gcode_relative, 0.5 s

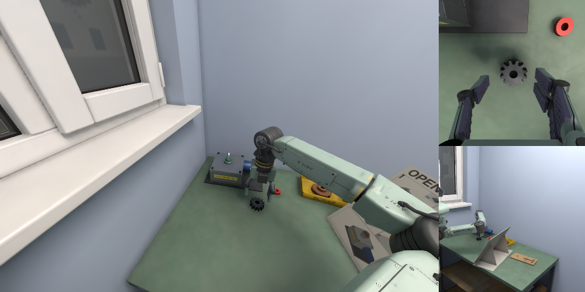R 686 5 68, 0 0 -100, 9 -100 0, 74. Base. Camera 242 27 538, 82 26 -51, 30 -95 0

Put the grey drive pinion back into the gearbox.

G91 G1 X-1.9 Y-2.4 Z-9.6
